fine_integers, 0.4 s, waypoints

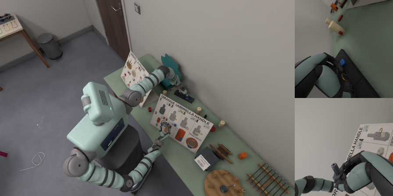R 262 277 252, -58 64 50, 73 68 -2, 21, tips 12 21 104, 17 54 105, 3 55 105. L 215 709 15, 1 18 -98, -100 3 -1, 16, tips 14 -19 90, 14 -59 92, 6 -37 62. Base. Camera 494 -172 1382, -33 42 -84, 83 55 -5
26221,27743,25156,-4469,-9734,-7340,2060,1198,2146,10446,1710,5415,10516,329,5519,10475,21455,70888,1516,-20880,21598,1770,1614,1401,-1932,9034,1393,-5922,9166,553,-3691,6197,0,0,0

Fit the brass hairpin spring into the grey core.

26219,27780,25154,-4471,-9735,-7338,598,1335,4018,9859,1715,4094,10013,352,5040,10313,21430,70889,1431,-20878,21614,1787,876,1501,-2433,9034,1513,-5262,9165,554,-3692,6207,1,1,-2
